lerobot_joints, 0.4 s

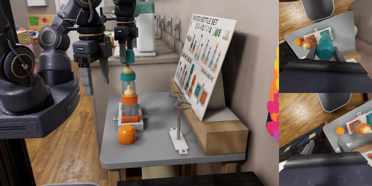R joints -61 -3 -63 121 -26 62 30, 326 -283 233, 0 0 -100, 34 94 0, 78. L joints -6 33 38 101 -36 71 40, 393 25 235, -1 0 -100, 34 94 0, 56. Torso joints 538. Base. Camera 440 -873 432, 0 93 -36, 100 -1 -3
{"right_j1.pos": -60.9, "right_j2.pos": -2.9, "right_j3.pos": -63.2, "right_j4.pos": 120.6, "right_j5.pos": -25.6, "right_j6.pos": 62.3, "right_j7.pos": 30.0, "right_grip.pos": 71, "left_j1.pos": -5.9, "left_j2.pos": 33.0, "left_j3.pos": 37.8, "left_j4.pos": 101.4, "left_j5.pos": -36.5, "left_j6.pos": 70.8, "left_j7.pos": 39.7, "left_grip.pos": 51, "t1.pos": 538.0, "forward.pos": 0.0, "left.pos": 0.0, "turn_left.pos": 0.0}

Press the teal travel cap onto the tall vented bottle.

{"right_j1.pos": -60.9, "right_j2.pos": -2.9, "right_j3.pos": -63.1, "right_j4.pos": 120.6, "right_j5.pos": -25.6, "right_j6.pos": 62.3, "right_j7.pos": 30.1, "right_grip.pos": 71, "left_j1.pos": -6.4, "left_j2.pos": 39.3, "left_j3.pos": 35.6, "left_j4.pos": 98.2, "left_j5.pos": -36.0, "left_j6.pos": 73.5, "left_j7.pos": 38.6, "left_grip.pos": 50, "t1.pos": 538.0, "forward.pos": 0.1, "left.pos": 0.0, "turn_left.pos": 0.0}
